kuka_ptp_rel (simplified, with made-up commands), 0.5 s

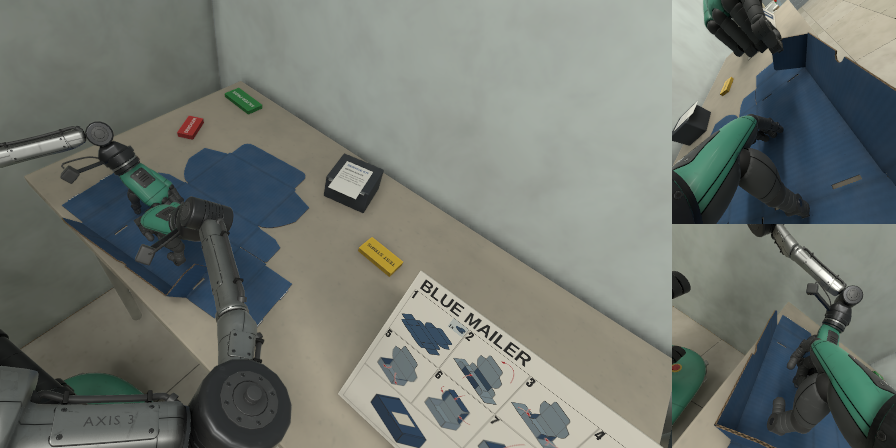R joints 55 48 -74 103 96 -49 -46, 392 -45 97, -6 13 -99, 8 99 12, 28, tips 17 17 106, 16 76 107, 6 44 74, -10 40 66, -21 39 60. L joints 31 22 -34 76 68 -72 -66, 476 82 15, 0 -3 -100, -9 100 -3, 96, tips 15 13 122, 21 -106 124, 4 -107 125, -13 -107 122, -28 -104 102. Torso joints 319. Base. Camera 136 -512 775, 59 25 -76, 52 -84 13

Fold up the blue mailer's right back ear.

R: PTP_REL {A1 0.40, A2 0.32, A3 4.19, A4 -12.03, A5 2.95, A6 -1.17, A7 -6.96}
R: GRIP(27.6)
L: PTP_REL {A1 0.01, A2 -0.12, A3 0.00, A4 -0.48, A5 0.07, A6 0.18, A7 -0.39}
L: GRIP(89.4)
L: SET_middle({middle_x 0.5, middle_y 1.3, middle_z -0.5})
